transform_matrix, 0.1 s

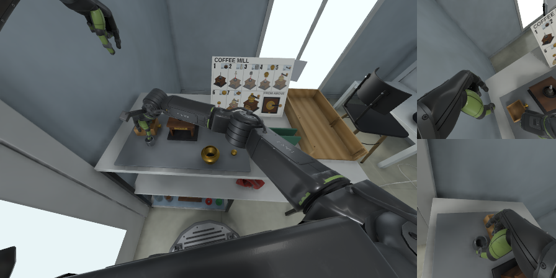R 549 198 92, -13 16 -98, 77 64 0, 35, tips 15 12 125, 15 81 126, 6 43 74, -10 40 66, -22 39 60. L 652 194 395, -1 0 -100, -98 18 1, 19, tips 15 -23 124, 15 -71 125, 6 -44 74, -10 -40 66, -21 -39 60. Base. Camera 99 -12 559, 61 -11 -78, -18 -98 0
right matrix: -0.629 0.766 -0.131 0.549 0.749 0.643 0.160 0.198 0.207 0.003 -0.978 0.092; gripper: 0.035; thumb: 0.015 0.012 0.125; index: 0.015 0.081 0.126; middle: 0.006 0.043 0.074; ring: -0.010 0.040 0.066; little: -0.022 0.039 0.060
left matrix: -0.176 -0.984 -0.007 0.652 -0.984 0.176 -0.002 0.194 0.003 0.007 -1.000 0.395; gripper: 0.019; thumb: 0.015 -0.023 0.124; index: 0.015 -0.071 0.125; middle: 0.006 -0.044 0.074; ring: -0.010 -0.040 0.066; little: -0.021 -0.039 0.060
base: 0.000 0.000 0.000

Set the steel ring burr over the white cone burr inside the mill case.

right matrix: -0.630 0.766 -0.131 0.551 0.749 0.643 0.161 0.194 0.207 0.003 -0.978 0.074; index: 0.015 0.081 0.125; little: -0.021 0.038 0.060
left gripper: 0.018; thumb: 0.015 -0.024 0.124; middle: 0.006 -0.043 0.074
